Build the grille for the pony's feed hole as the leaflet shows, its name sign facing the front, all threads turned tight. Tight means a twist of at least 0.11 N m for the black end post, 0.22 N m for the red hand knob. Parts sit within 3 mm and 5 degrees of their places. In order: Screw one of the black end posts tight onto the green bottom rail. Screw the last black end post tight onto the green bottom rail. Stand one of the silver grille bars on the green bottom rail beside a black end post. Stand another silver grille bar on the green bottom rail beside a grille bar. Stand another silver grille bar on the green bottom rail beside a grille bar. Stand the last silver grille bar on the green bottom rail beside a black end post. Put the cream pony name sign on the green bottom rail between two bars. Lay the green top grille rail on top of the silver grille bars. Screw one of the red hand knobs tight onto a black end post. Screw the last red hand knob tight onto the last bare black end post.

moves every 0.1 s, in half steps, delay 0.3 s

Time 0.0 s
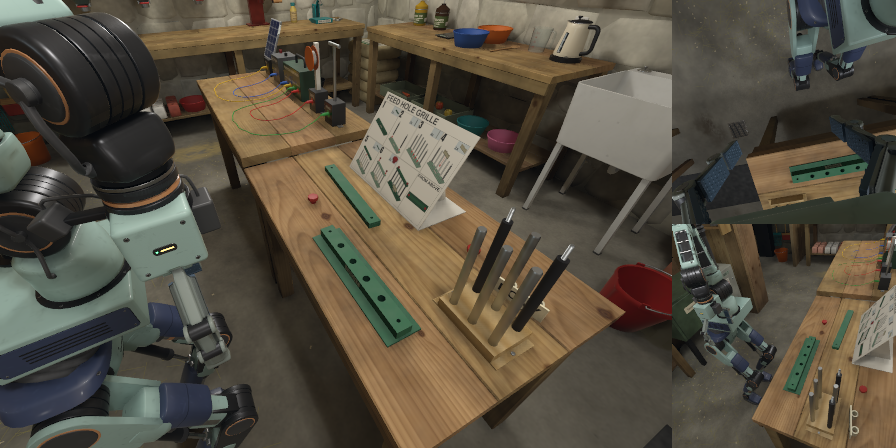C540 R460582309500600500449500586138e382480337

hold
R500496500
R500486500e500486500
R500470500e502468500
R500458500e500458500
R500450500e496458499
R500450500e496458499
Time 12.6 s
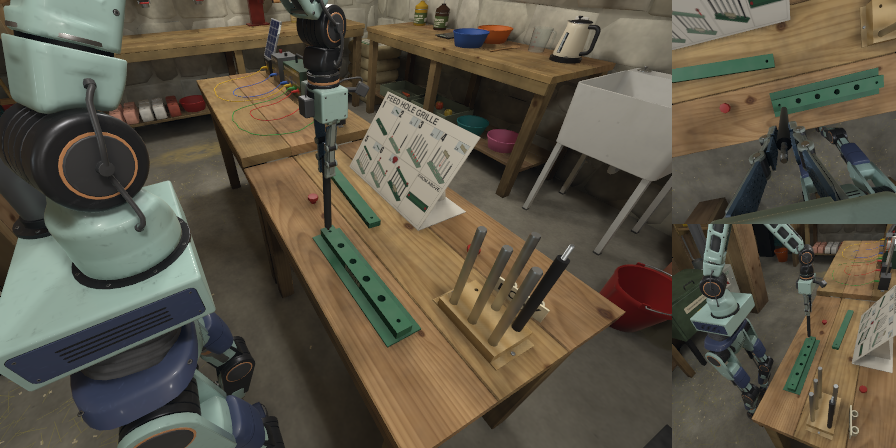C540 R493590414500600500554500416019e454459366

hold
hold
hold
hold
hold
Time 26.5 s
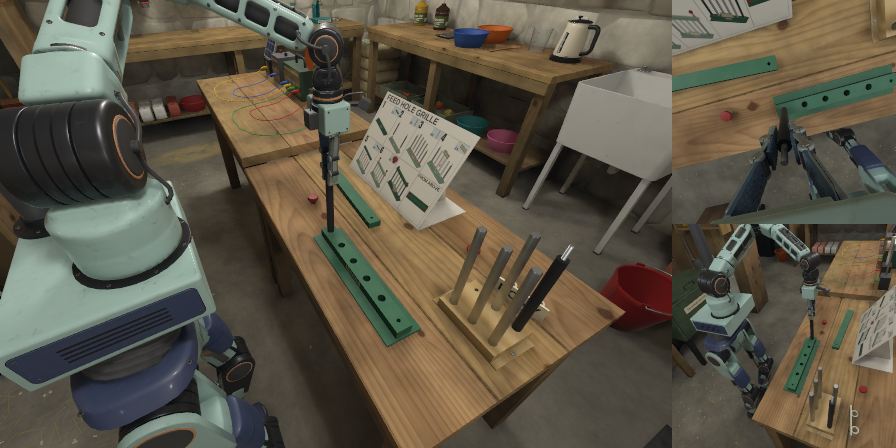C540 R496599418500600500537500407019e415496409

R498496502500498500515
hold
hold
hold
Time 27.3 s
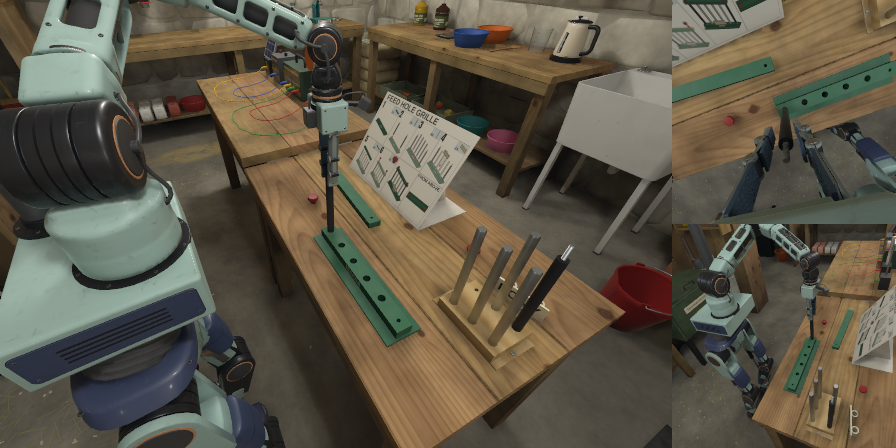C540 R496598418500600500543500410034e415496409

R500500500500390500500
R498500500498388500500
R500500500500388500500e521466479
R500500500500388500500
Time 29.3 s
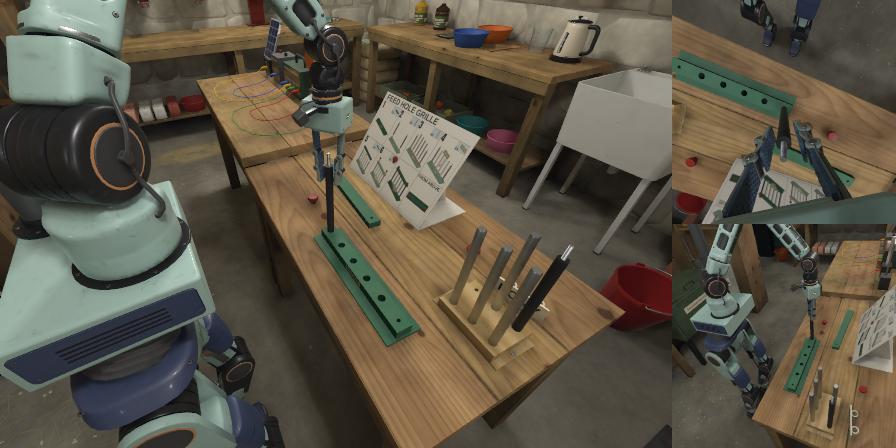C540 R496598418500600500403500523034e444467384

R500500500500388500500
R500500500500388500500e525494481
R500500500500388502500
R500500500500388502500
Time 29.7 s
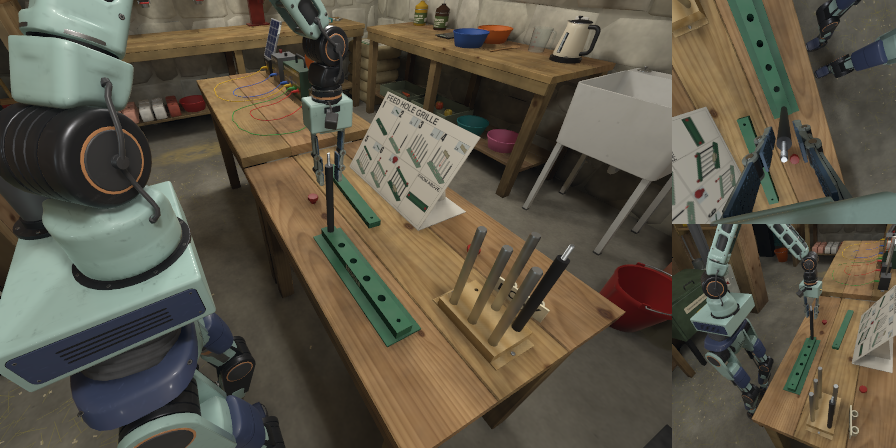C540 R496598418500600500418500443034e450464379

R500500500500390500500
R500500500502390500500e521498483
R500500500500394502500
R500500500500420500500
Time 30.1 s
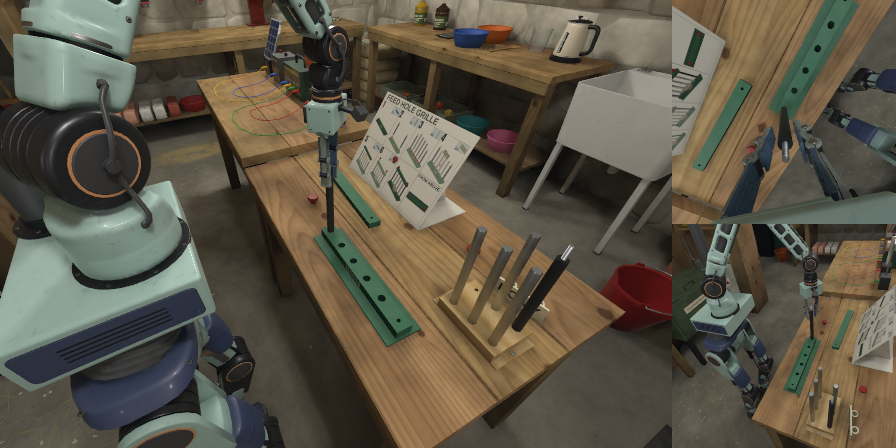C540 R496598418500600500488500401034e456464374

R500500500500452500500
R500500498500476500500
R500500500
hold
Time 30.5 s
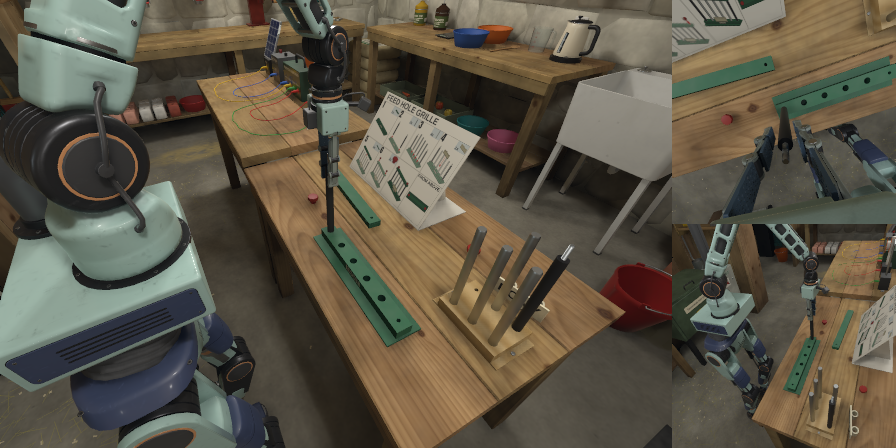C540 R496598418500600500547500412034e459463371

R500500500500502500466
hold
hold
hold
hold
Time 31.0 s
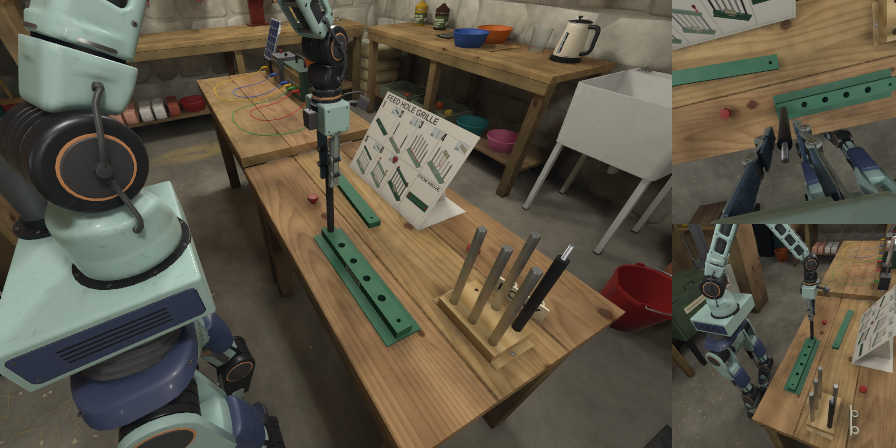C540 R496598418500600500549500413033e459463371

hold
R500500500502506500500
R500500500500544500500
R500500502500584500500
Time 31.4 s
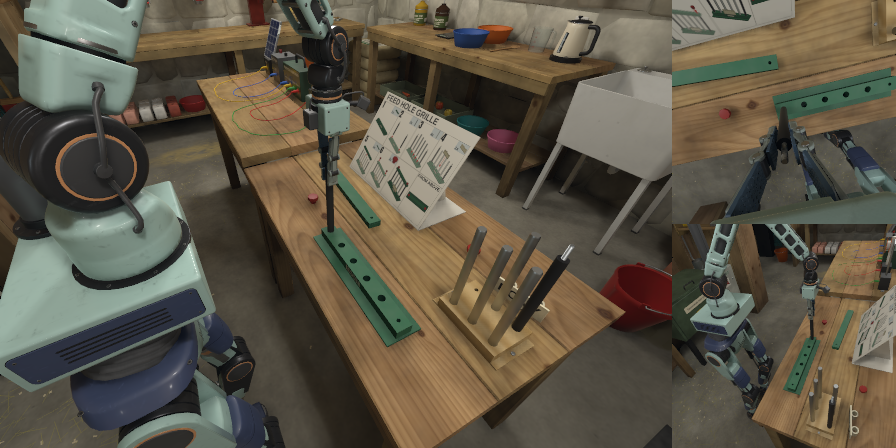C540 R496598418500600500549500413019e459463371

R500498502500602500500
R500498502500608500500e471502520
R500498502500608498500
R500498502500608498500
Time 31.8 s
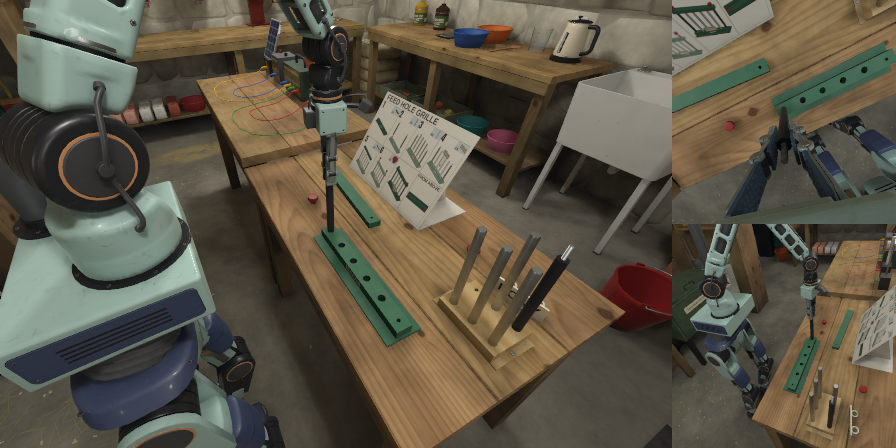C540 R496598418500600500510500400019e457464373

R500498502500606500500
R500498502500604500500e471506522
R500498502500606498500
R500498502498606498500
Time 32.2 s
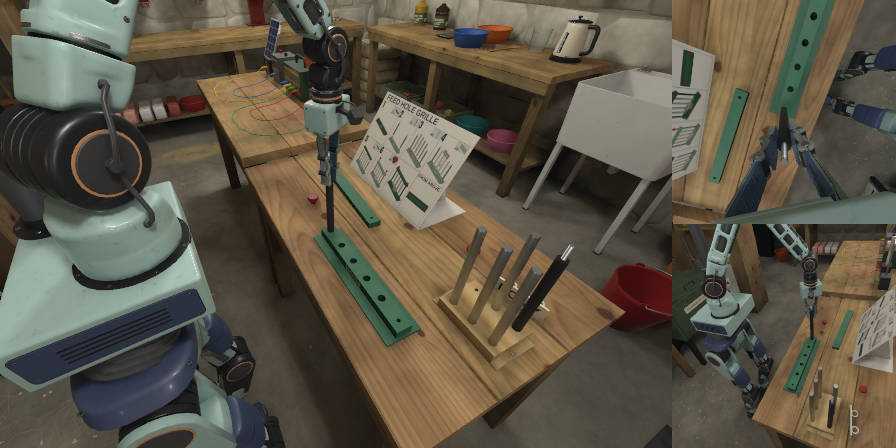C540 R496598418500600500434500425019e451464378

R500498502500606500500
R500498502500608500500e470510524
R500498502500608498500
R502498502500606498500
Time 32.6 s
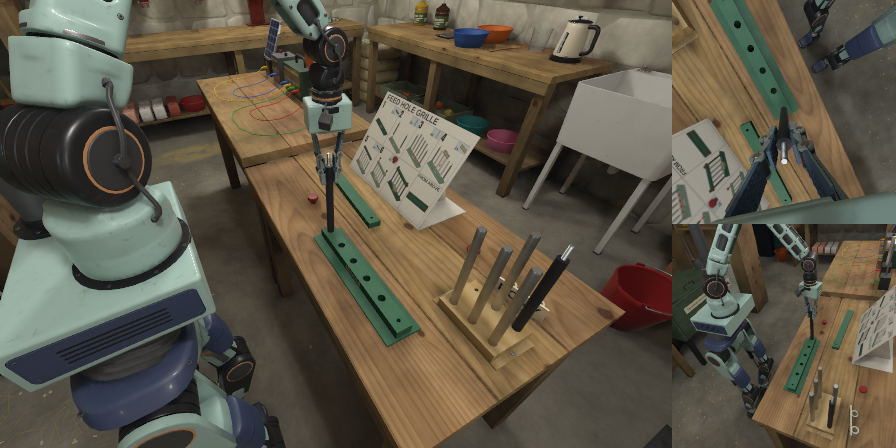C540 R496598418500600500400500494019e445466382

R502498502500604500500
R502496502500608500500e466518526
R502496502500606498500
R502496502498606498500
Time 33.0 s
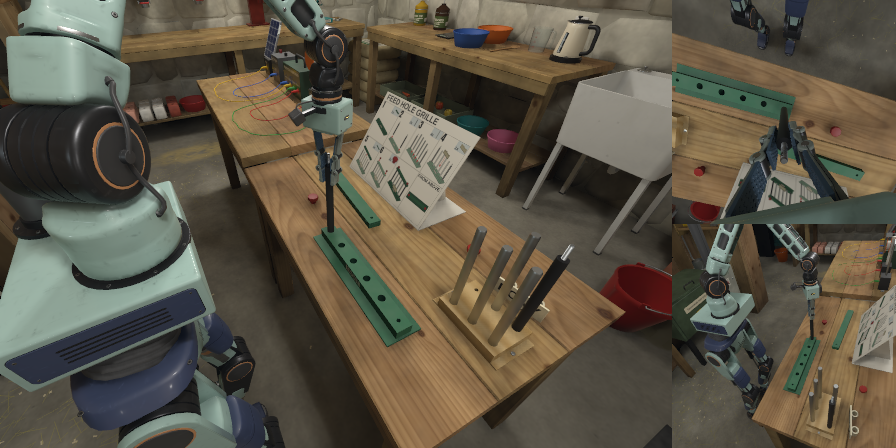C540 R496598418499600500427500568019e439469387

R502496502500606498500
R502496502500606498500e466524528
R502496502500608498500
R502496502500608500500
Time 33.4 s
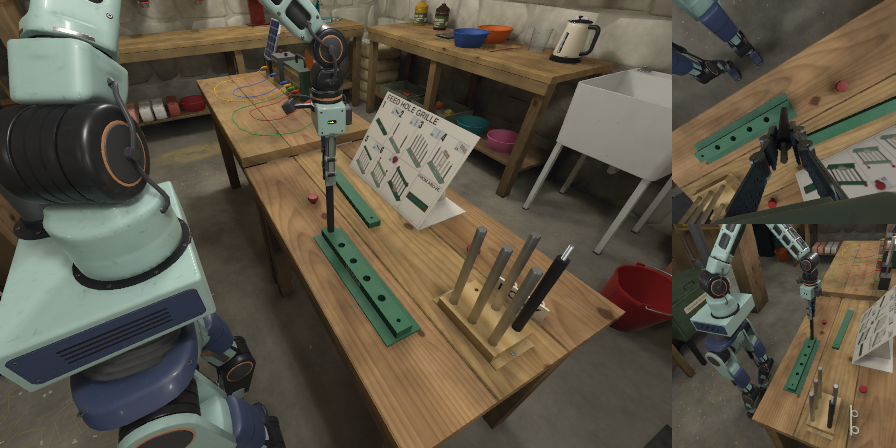C540 R496599418499600500497500600019e433473393

R502496502500606500500e468532526
R502496502500608500500
R500496500498606498500
R500496500498606498500
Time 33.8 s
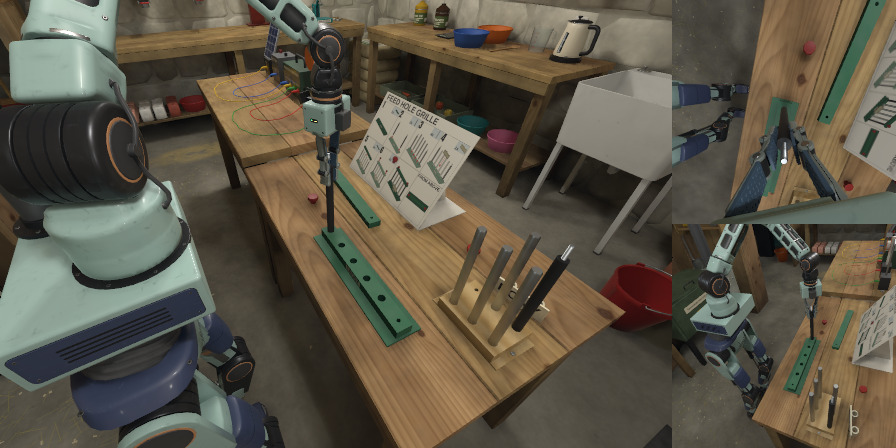C540 R496599418499600500577500564019e426479399

R500496500500606500500e472536525
R500494500500608500500
R500494502500608500500
R500494502500606498500
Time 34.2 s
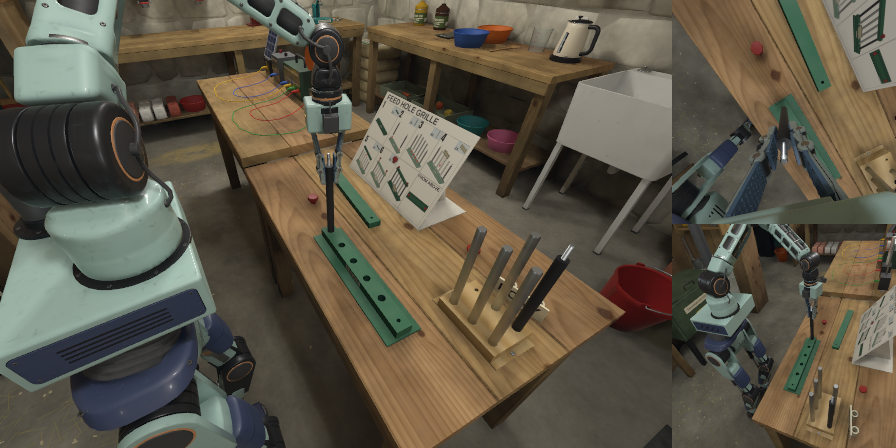C540 R496599418500600500600500500019e420487404

R500494502500606498500e478536517
R500494502500600500500
R500494502500564500500
hold
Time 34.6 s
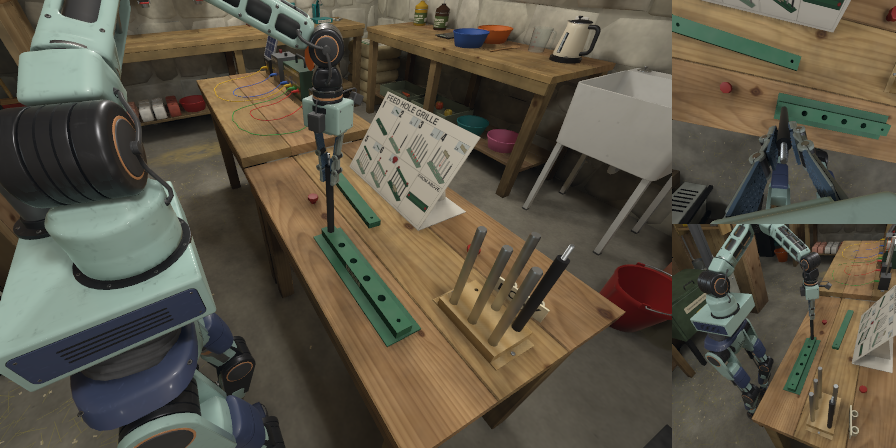C540 R496599418500600500569500428019e416494408

hold
hold
R500494502500500500515
hold
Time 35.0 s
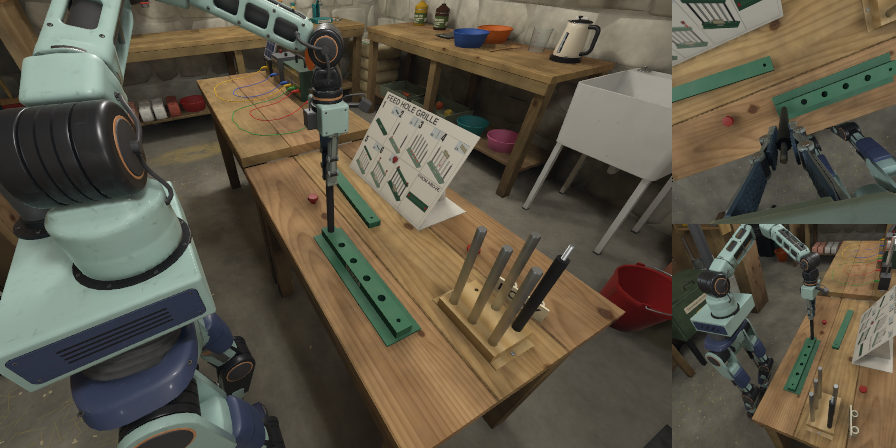C540 R496599418500600500537500407019e415497409

hold
hold
hold
hold
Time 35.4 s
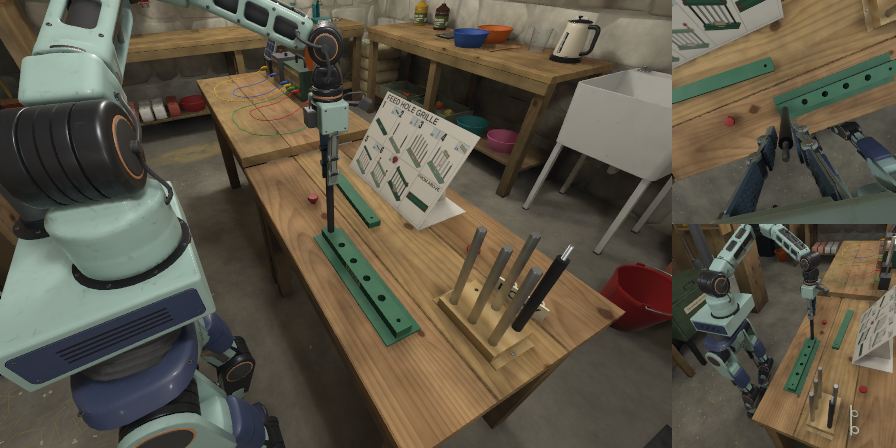C540 R496598418500600500537500407034e415496409

R500500498500474500500
R500500498500432500500e507482491
R500500498500404500500
R498502500500396500500
R500500500500392500500e517466482
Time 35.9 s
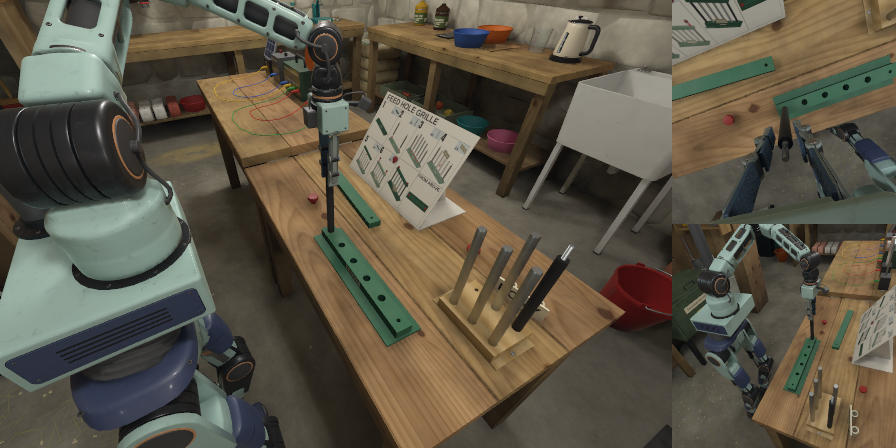C540 R496598418500600500550500413034e416494408

R500500500500394500500
R500500500500394500500
R500500500500394500500e521466479
R500498500500394500500
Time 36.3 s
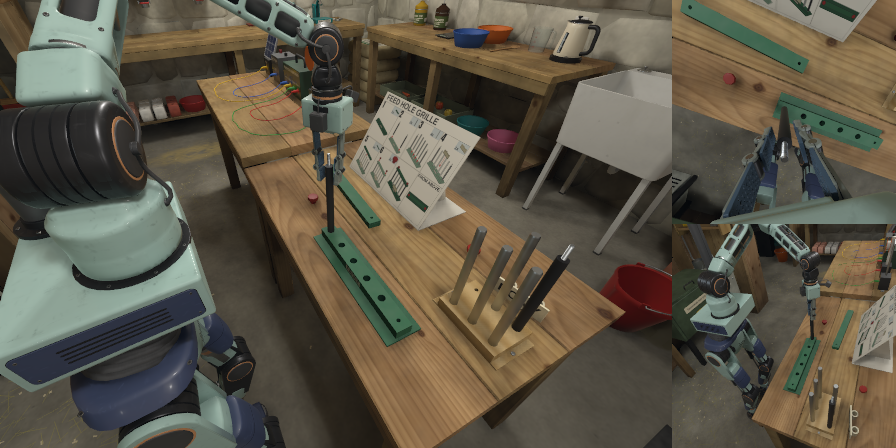C540 R496598418500600500596500474034e420487404

R500500500500394500500
R500500500500394500500e525472477
R500500500500394500500
R498500500500392500500
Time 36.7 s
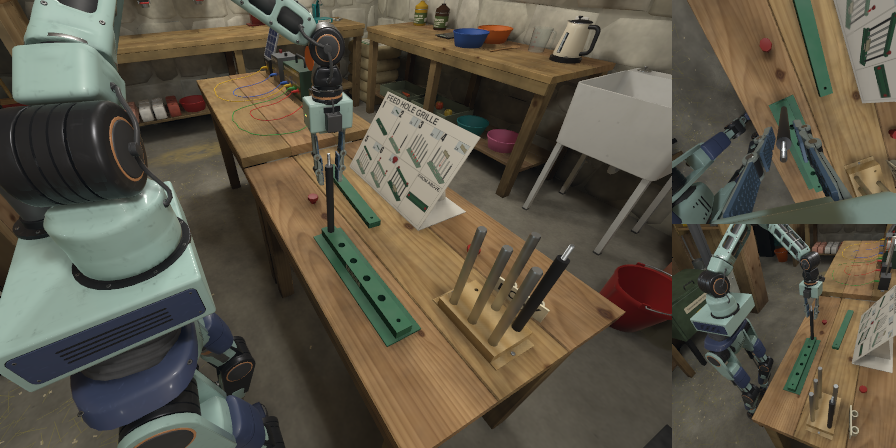C540 R496598418500600500586500551034e425480399

R500500500500394500500e528474475
R500500500500394500500
R500500500500394502500
R500500498500394502500e530482476
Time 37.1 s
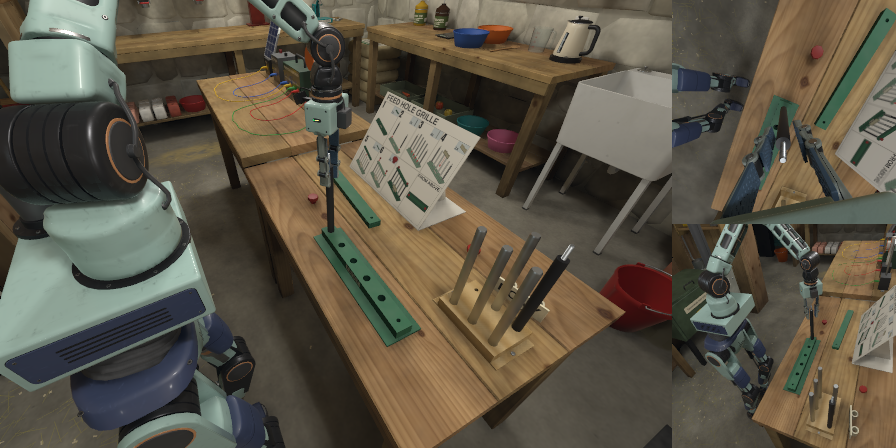C540 R496598418500600500523500597034e431474394

R500498500500394500500
R498500500500392500500
R500500500500394500500
R502500500500394500500e527488479
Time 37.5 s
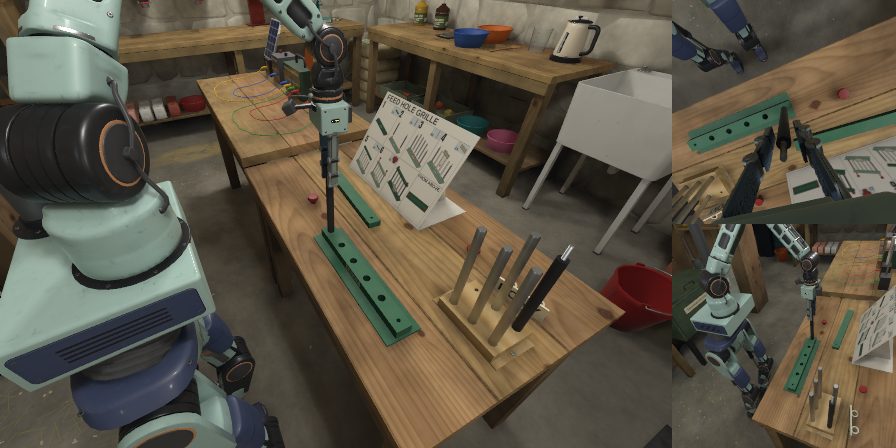C540 R496598418500600500446500584034e438469388

R500500500500396500500
R498500500500394502500
R500500500500392502500
R502500500500394500500e523492481
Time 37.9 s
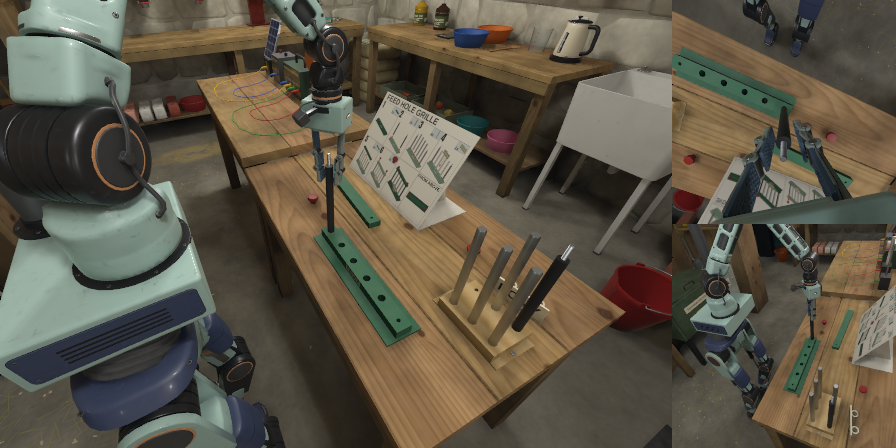C540 R496598418500600500402500521034e444466383

R500500500500394500500
R498500500500392500500
R500500500502392500500
R500500500500396502500e522496483
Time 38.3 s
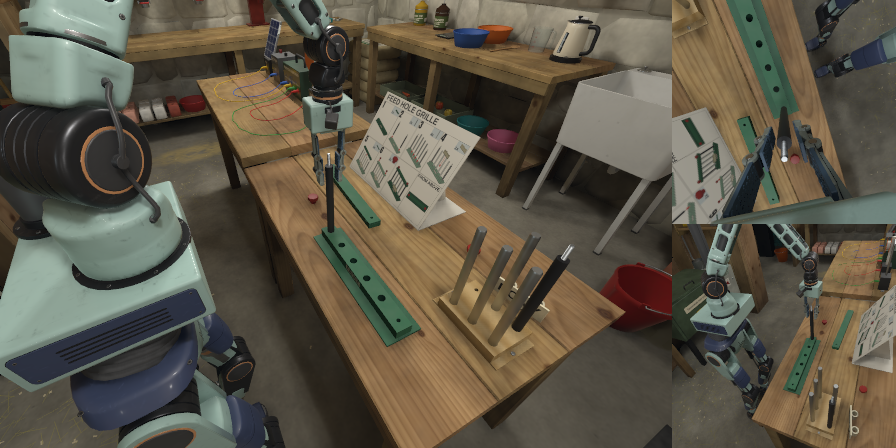C540 R496598418500600500417500444034e450465379

R500500500500394502500
R500500500500396500500
R500500498500396500500
R500500500500406500500
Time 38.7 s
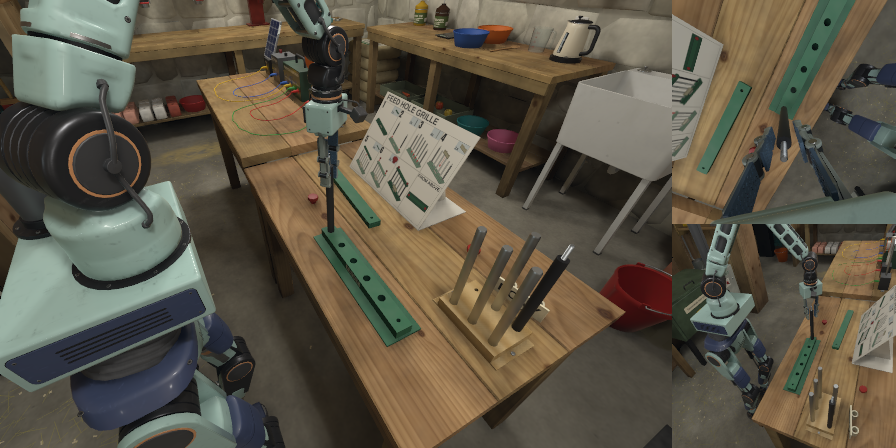C540 R496598418500600500483500401034e456464374

R500500502500434500500
R500500500500462500500
hold
R500500500502498502500
